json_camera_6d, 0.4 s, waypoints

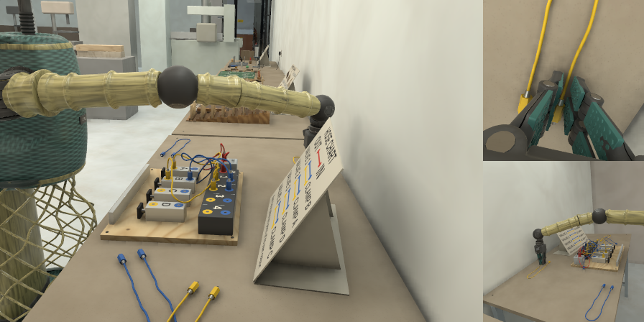R 251 40 1371, -4 92 38, 100 2 6, 13. Base. Camera 501, 3 -94 -33
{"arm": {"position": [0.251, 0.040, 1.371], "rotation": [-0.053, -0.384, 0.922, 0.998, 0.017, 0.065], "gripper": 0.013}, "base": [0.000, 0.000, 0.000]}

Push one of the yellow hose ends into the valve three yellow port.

{"arm": {"position": [0.232, 0.021, 1.357], "rotation": [-0.027, -0.395, 0.918, 0.999, 0.025, 0.040], "gripper": 0.007}, "base": [0.000, 0.000, 0.000]}
